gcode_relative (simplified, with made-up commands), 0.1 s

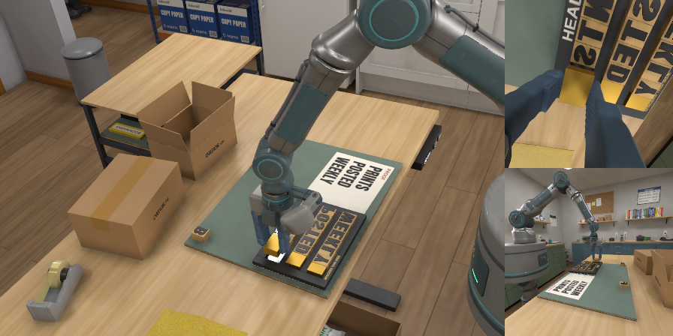R 578 4 61, 0 0 -100, -95 30 0, 35. Base. Camera 362 856 982, 23 -75 -62, -97 -21 -10

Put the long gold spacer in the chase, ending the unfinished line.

G91 G1 X-0.1 Y0.3 Z-2.3 A0.0 B0.0 C0.0 S25.2
